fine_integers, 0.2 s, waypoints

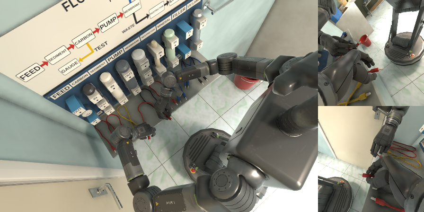R 382 72 38, -43 10 -90, 23 97 0, 7, tips 14 34 124, 23 56 126, 6 56 125, -11 43 56, -22 42 51. L 406 223 14, 0 0 -100, 42 91 0, 24, tips 15 -27 125, 24 -66 125, 6 -66 125, -10 -41 63, -22 -40 58. Base. Camera 151 279 972, 31 -23 -92, -79 -61 -11
38198,7186,3797,-3100,-26715,-766,718,1430,3408,12439,2341,5604,12583,608,5647,12548,-1059,4310,5613,-2209,4179,5064,40632,22332,1368,-6715,-30664,-41,2423,1464,-2687,12451,2376,-6578,12529,600,-6643,12486,-972,-4057,6266,-2212,-4045,5752,0,0,0

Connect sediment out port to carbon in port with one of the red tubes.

38198,7167,3802,-3102,-26717,-767,0,1586,4637,12070,2184,4842,12304,563,5129,12275,-1080,4336,5605,-2172,4181,5061,40825,22175,1161,-6457,-29473,-255,2454,1482,-2676,12451,2374,-6586,12528,601,-6652,12483,-972,-4057,6466,-2202,-4049,5785,7,3,-1
